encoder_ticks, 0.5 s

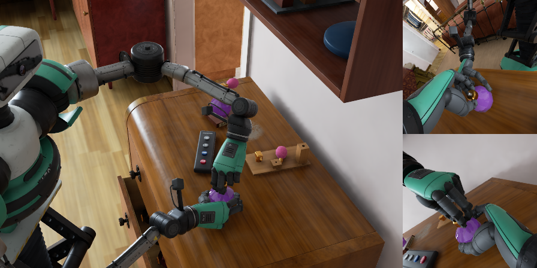R joints 39 10 -58 90 14 -29 95, 511 202 41, 4 92 -39, 100 -3 2, 65, tips 16 6 124, 24 85 125, 6 87 125, -10 43 56, -22 42 51. L joints 95 52 -93 80 126 -77 -81, 511 204 83, 1 0 -100, 23 97 0, 18, tips 15 -27 124, 23 -63 126, 5 -59 125, -10 -43 56, -22 -42 51. Torso joints 266. Base. Camera 649 -733 1020, -16 76 -63, 98 21 0
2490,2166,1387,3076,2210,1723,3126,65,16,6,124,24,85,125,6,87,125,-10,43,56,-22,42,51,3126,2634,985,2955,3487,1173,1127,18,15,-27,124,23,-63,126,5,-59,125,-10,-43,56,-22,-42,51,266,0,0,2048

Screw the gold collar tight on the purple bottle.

2490,2169,1387,3072,2213,1727,3125,50,18,42,118,23,70,125,5,72,122,-10,43,56,-22,42,51,3138,2374,945,2677,3392,773,486,3,18,-54,114,21,-44,119,6,-45,118,-10,-43,56,-21,-41,51,268,0,0,2048
